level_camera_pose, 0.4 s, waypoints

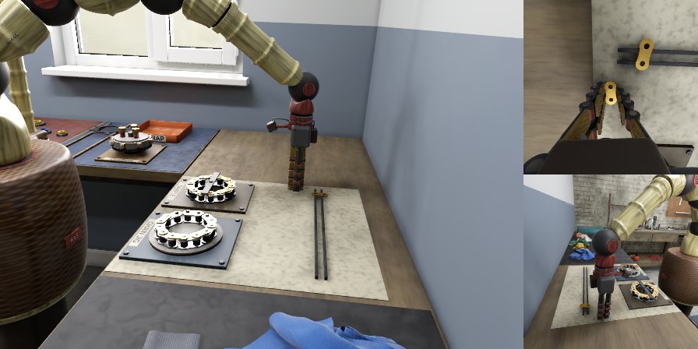R 116 441 1058, 0 100 1, -4 1 -100, 20. Base. Camera 1261, 1 37 93, 100 -4 0
R529610514500600501496501400020 B500500500

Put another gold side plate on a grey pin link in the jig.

R525602511500600501500501400000
